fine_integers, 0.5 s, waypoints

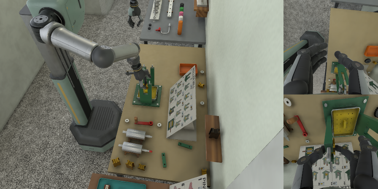R 531 -129 203, 27 -1 -96, 1 100 -1, 19, tips 0 -20 144, 23 79 145, 0 17 145, -23 78 145. L 391 367 324, 0 -1 -100, 100 0 0, 20, tips 0 20 145, 23 -18 147, 0 -18 147, -23 -18 147. Base. Camera 700 -1045 1277, -13 61 -78, 99 15 -5
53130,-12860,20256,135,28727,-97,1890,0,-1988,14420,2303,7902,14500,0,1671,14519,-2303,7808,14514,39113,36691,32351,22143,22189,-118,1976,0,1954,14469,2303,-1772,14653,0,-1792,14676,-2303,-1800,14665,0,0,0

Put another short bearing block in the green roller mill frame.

52772,-12733,19218,59,25150,-83,233,0,-1750,14502,2303,10002,13100,0,1557,14666,-2303,10208,12914,39138,36695,32344,22145,22191,-113,1994,0,1964,14465,2303,-1784,14650,0,-1800,14671,-2303,-1740,14665,5,-1,2
